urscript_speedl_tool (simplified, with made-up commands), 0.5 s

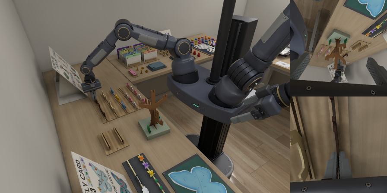R -362 707 991, 0 100 0, -87 0 -49, 3. L 309 417 487, -52 73 44, -64 0 -77, 110. Base. Camera 731, -2 58 81, 100 4 0

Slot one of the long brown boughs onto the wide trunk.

right: speedl(in_tool([0.057, -0.033, -0.109, 0.02, 0.00, -0.30]), a=5)
right: rq_move(255)
left: speedl(in_tool([0.000, 0.000, 0.000, 0.00, 0.00, 0.00]), a=5)
left: rq_move(0)
set_base([0.000, 0.000, 0.000])
